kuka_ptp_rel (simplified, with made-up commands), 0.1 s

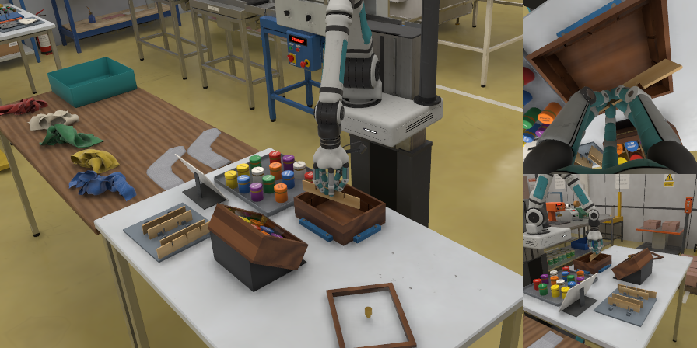R joints -27 15 134 -1 31 21, 391 168 119, 1 -1 -100, 99 13 1, 10, tips 0 -7 145, 12 -2 147, 8 14 146, -9 14 147, -12 -2 147. Torso joints 758. Base. Camera 1522 1267 1044, -55 -69 -48, -75 66 -10

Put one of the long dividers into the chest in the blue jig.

PTP_REL {A1 -0.09, A2 0.10, A3 -0.06, A4 0.11, A5 0.03, A6 -0.04}
GRIP(0.0)
